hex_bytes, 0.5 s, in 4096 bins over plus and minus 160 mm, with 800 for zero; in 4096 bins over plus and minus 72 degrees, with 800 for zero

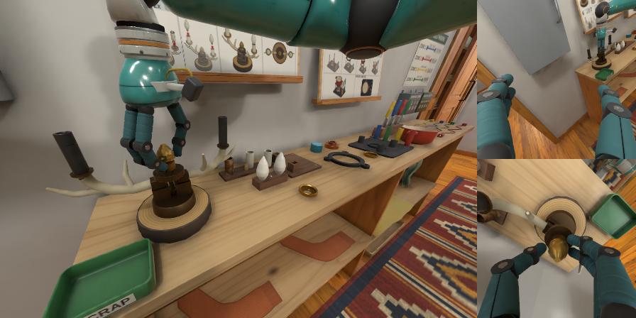R -128 113 263, -5 99 9, -38 7 -92, 32, tips 0 -24 145, 12 24 147, -12 26 147. L -416 -84 -257, -6 20 98, 91 41 -3, 126, tips 0 75 145, 12 -74 147, -12 -74 147. Base. Head -29 25. Camera 1071, 0 42 91, 100 0 0

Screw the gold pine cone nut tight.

7F380D7F57FF7FE1B7BA38007EF80D800800800800800800800800800800800800000800800800800800800800800800800800800800800
